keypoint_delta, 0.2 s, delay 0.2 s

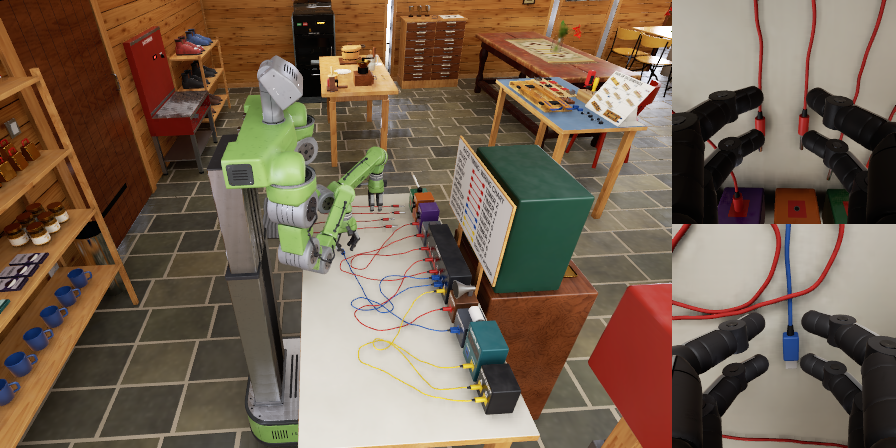R 14 1065 1349, 1 100 -2, -96 0 -28, 25, tips 18 -21 147, 18 21 146, -18 20 147, -18 -21 147. L 154 1015 1580, 0 100 0, -5 0 100, 30, tips 18 23 147, 18 -23 147, -18 -23 147, -18 23 147. Base. Camera 1918, -1 57 82, 100 3 0

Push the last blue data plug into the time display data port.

R499500501504501501496501499t500498500i500502500m500503500r500498500 L500500500t500500501i500500500m500500500r500500500 B500500500
